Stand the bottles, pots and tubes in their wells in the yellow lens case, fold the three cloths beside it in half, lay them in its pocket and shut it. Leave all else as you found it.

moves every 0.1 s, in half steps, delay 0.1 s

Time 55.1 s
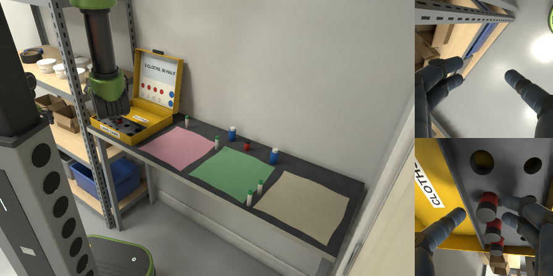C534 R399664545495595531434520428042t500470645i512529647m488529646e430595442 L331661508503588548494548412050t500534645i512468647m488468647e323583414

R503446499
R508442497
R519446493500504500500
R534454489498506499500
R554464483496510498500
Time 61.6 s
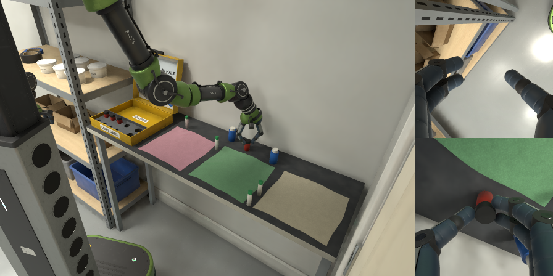C534 R549668503500600500400500501020t500481645i512517647m488519646e464588455 L331661508503588548494548412050t500534645i512468647m488468647e323583414

Rt500499500i500500499m500496500
Rt500501500i500499499m500501500
Rt500504499i500496499m500499500
Rt500509497i500494498m500497498
Rt500507498m500496499
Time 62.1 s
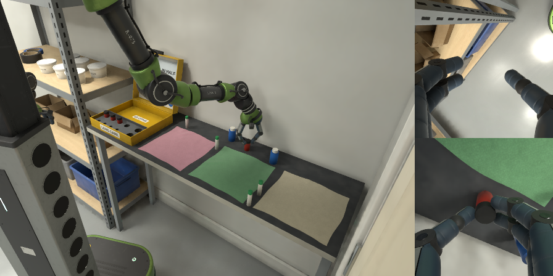C534 R549668503500600500400500501018t500482646i512516647m488518647e464588455 L331661508503588548494548412050t500534645i512468647m488468647e323583414

Rm500495499
R498498499
hold
Ri500494499
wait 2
R498494499
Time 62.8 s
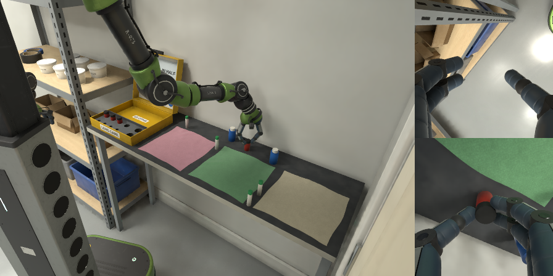C534 R549668503500600500400500501016t500483645i512516647m488517647e464588455 L331661508503588548494548412050t500534645i512468647m488468647e323583414

R498490499
R498482499
R496472498
R496460498
R498452499
